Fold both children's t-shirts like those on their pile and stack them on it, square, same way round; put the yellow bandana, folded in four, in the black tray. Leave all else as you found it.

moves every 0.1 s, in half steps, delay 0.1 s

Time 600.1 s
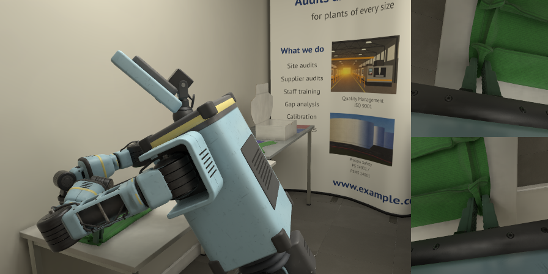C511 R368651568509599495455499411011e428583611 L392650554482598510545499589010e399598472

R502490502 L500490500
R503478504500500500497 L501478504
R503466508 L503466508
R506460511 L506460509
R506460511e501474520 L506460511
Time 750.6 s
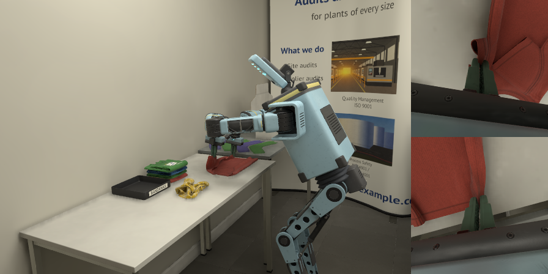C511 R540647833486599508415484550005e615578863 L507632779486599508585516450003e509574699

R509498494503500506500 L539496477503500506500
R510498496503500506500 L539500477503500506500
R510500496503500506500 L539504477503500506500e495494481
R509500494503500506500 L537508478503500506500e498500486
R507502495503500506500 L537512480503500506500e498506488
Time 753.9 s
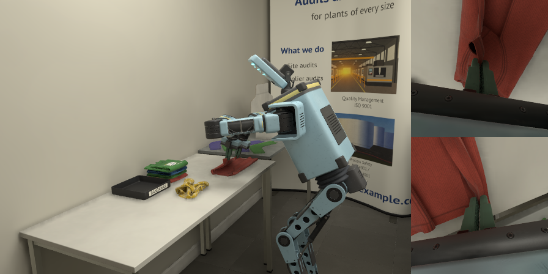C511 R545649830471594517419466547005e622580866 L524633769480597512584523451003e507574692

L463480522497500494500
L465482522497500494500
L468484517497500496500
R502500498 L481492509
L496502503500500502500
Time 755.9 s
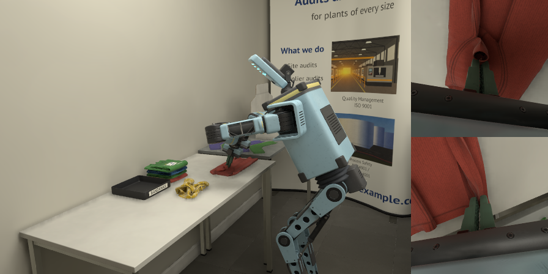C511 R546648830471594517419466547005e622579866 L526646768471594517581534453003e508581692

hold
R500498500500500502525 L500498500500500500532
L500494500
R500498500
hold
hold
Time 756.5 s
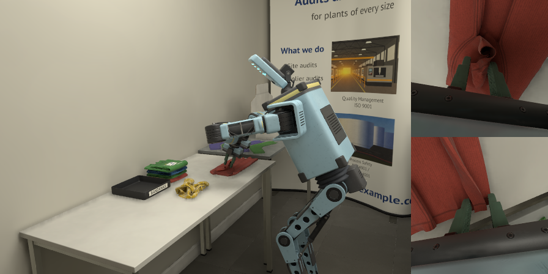C511 R546648830470594517419465547030e623579866 L526645768471594517581534453035e508581692

hold
hold
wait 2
R500500500499500496500 L498500500499500496500
R500500500497500492500 L498500502497500492500
R500500500494500489500 L496502503494500491500
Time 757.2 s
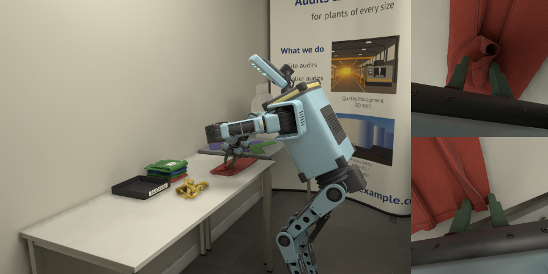C511 R546648830472595516418468548030e622579866 L526645768473595516582531452035e508581692

R498500502492500485500 L498502502492500487500
R498500500489500482500 L498500502489500482500
R498500500489500480500 L498500500486500478500
R500500500486500476500 L496502501484500476500
R500500500483500472500 L498502500484500474500e500494514
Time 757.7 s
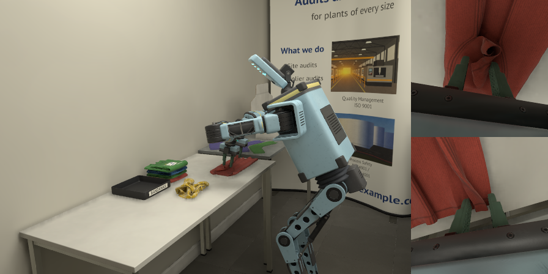C511 R546648830490599506414488550030e617578864 L525645769490599505586512450035e508581694

R498500500483500472500 L500500500483500472500
R500502500483500472500 L500500500483500472500
R504502497486500478500e475500486 L502500500486500476500
R507502495491500481500 L508500497491500481500
R517500491494500487500 L516500489494500487500
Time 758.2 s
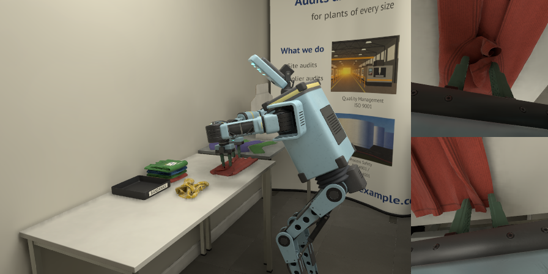C511 R546648830512599493414514550030e611579860 L526645769513599493586485450035e509581698

R526502486494500491500 L526502484494500491500
R530500483497500494500 L529500481497500494500
R532500483497500496500 L533500480497500496500
R533500480 L537500478
R535500480 L543500475
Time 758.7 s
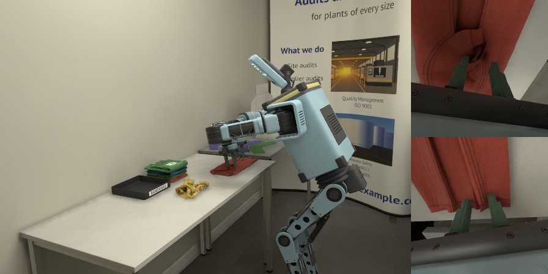C511 R554649825518598489415521549030e614580862 L534645764518598490585479451035e509583695

R535500480e520496511 L544500473
R533500480e516494510 L544500475
R528500483 L537500478
R520500489502500502500 L526500484e499496494
R515494492503500506500 L515496492503500504500
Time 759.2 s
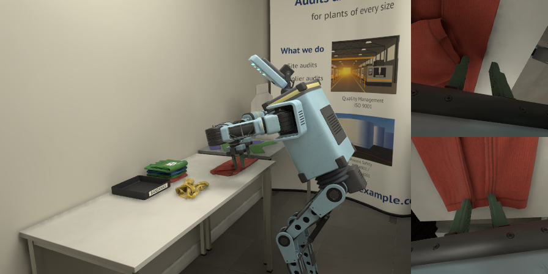C511 R562648821517598490415520549030e618579864 L544645758518598490585479451035e509584692

R511486492506500511500 L506490497503500506500
R509476494508500513500 L502478500505500507500
R508468497508500513500 L498466502506500509500
R508464497506500511500 L496462501506500509500
R506464497506500509500 L496460501503500508500
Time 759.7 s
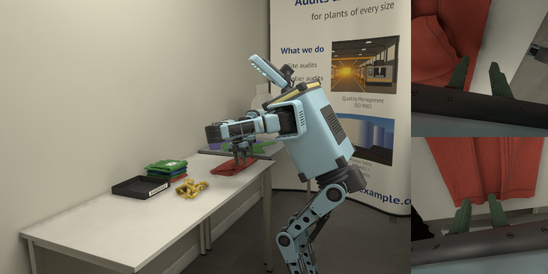C511 R565642819506600496414507550030e623575867 L545639757511599494586488450035e508579691

R504468497505500507500 L496462503503500506500
R502472500503500508500 L496466503503500506500
R500478500503500506500 L496476501503500504500
R500484500503500504500 L498482502503500504500
R500492498 L498490500
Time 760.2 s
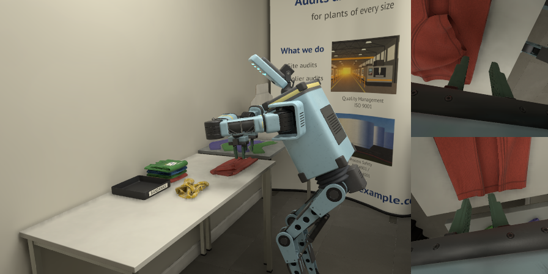C511 R565635819500600500413500550030e624572868 L544631758506600497586493450035e507575691

hold
hold
hold
B498499495
B494497482
B487495464
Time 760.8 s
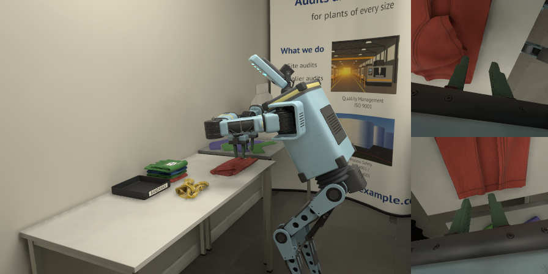C511 R568635820500600500415500552030e628572868 L545631760506600497585493448035e508575693

B481492448
B478490440
B478491440
B481492447
B486494461
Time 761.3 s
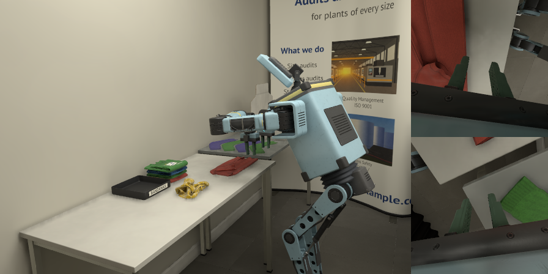C511 R600635830500600500427500568030e669572864 L566630775505600495573493432035e515575718

B493497480
hold
hold
hold
hold
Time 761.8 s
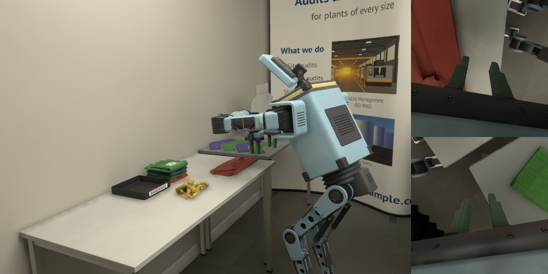C511 R605635831500600500429500571030e675572863 L569631778505600495571493430035e517575722

hold
hold
hold
R496500499500504500508 L493500505500504500503
R493500495500508502500 L485500510500508500500
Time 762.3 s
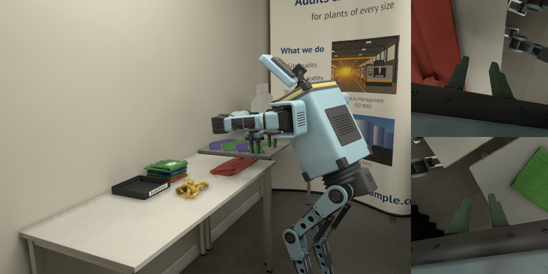C511 R605635831500600500430500572033e675572863 L569631778505600495570493429035e517575722

R489500494500512502500 L477500518502514500500
R486500490500516502500 L471500523502518500500
R482500489499522504500 L464500528502522500500
R478500487499526504500 L461500535502526498500
R475500486501528504500 L458502539502528498500
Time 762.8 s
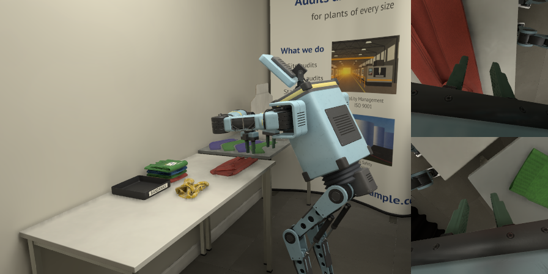C511 R601635828497600500444498583038e672573862 L560630785505600496556494417038e517575722

R473500484501528504500 L458502541502530500500
R473500484499530506500 L462500543502532500500
R473500486499530506500 L466500542504532499500
R473502486501530504500 L470500541504532499500
R473502486501530504500 L472502541502532500500e512492526
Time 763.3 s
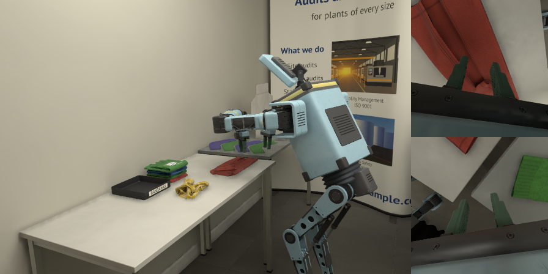C511 R594635824493600502469496595038e665575861 L550631796505600497530495405038e519575727

R473502486499530506500 L476502540502532500500
R473502486499532506500 L480500540504532499500
R473502486501532506500e472500492 L486502537504532497500
R473500484501530504500 L490502536502532498500
R473500484499530504500 L492504540502532498500
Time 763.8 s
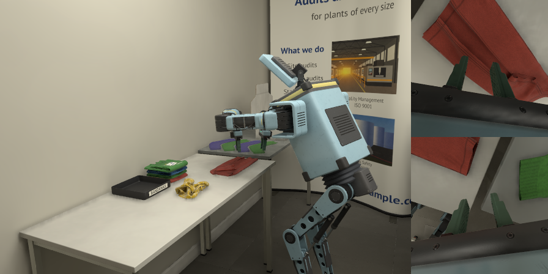C511 R586635820489599504497495600038e658576859 L545631806505600497500497400038e523574734

R473502486499530506500 L497504545501532496500
R474502488501530506500 L502508548501532496500
R473502486501530506500 L504512550501530496500
R473502486501530506500 L506516548501530496500
R473504486499530504500 L509518543501532496500
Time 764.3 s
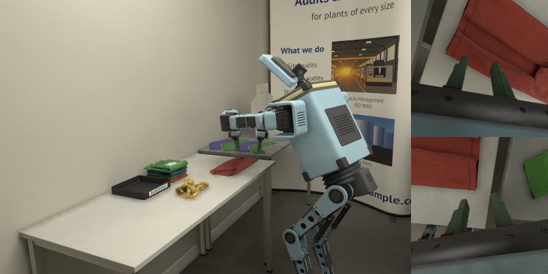C511 R579636816485599508526496597038e651578856 L545633819508600495471498404038e531576745

R473516486499528504500 L510520535502530498500
R476528488499526506500 L508522527502526498500
R480534489499522506500e486518490 L507526519502520498500
R485534492497518507500 L506530511502514498500
R487526494499514504500 L505530505502508500500
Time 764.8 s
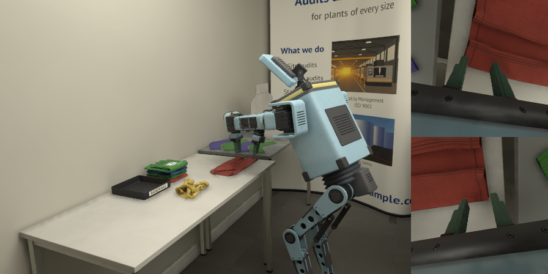C511 R573642813483598510547499588038e646583853 L547640825509599494451500413038e539579752

R491520495500510502500 L503524504502504500500
R495510497 L502514502
hold
hold
hold
R498504500 L498504502
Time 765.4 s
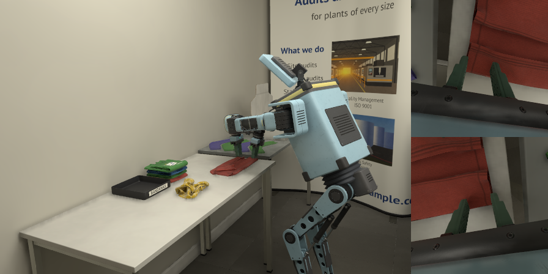C511 R572645813482598511551500586038e645585852 L548643826509599495449500414038e539581752

R498508500 L498510502
R498514500 L498514502
R498516500 L496516501
R498516500 L496518501
R498516500 L496518503
